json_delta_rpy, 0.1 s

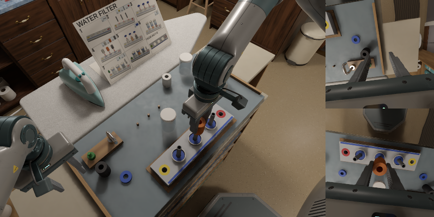R 460 -4 163, 0 0 -100, 0 100 0, 39. L 600 377 176, 0 0 -100, 0 100 0, 58. Base. Camera 304 285 738, 41 -37 -83, -70 -71 -3

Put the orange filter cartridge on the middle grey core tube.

{"right": {"position": {"x": 0.1, "y": 0.2, "z": -3.3}, "grip": 0.26}}
